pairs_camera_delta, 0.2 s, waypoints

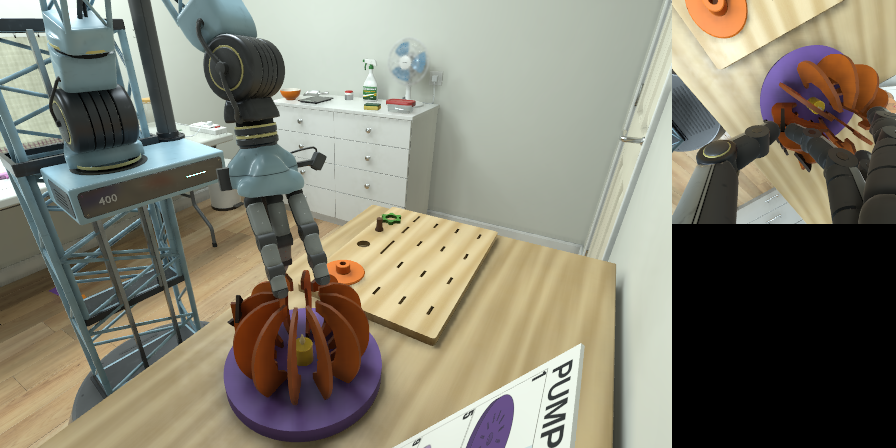R -92 52 604, 11 94 31, 43 24 -87, 5, tips 0 -17 177, 30 105 171, 0 11 179, -30 106 170. Camera 475, -1 -89 -46

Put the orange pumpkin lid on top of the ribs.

position x=+0 y=-3 z=-1 thumb thumb_x=+0 thumb_y=+2 thumb_z=-1 index index_x=+0 index_y=+20 index_z=-14 middle middle_x=+0 middle_y=+1 middle_z=-1 ring ring_x=+0 ring_y=+19 ring_z=-13
